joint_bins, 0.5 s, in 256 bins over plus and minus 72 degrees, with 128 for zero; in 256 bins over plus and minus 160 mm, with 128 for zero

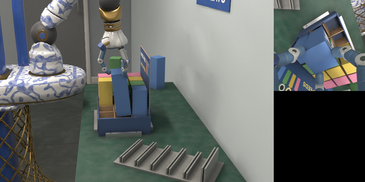R joints 4 34 -68 105 42 70 157, 337 -326 253, 12 9 -99, -44 90 3, 58, tips 0 -38 147, 28 17 146, -35 20 147. Torso joints 580. Base. Camera 195 -1552 569, 16 94 -31, 99 -17 0

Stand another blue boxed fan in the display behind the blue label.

129 129 128 129 128 127 127 77 128 128 128 128 128 128 128 128 128 128 128 128 128
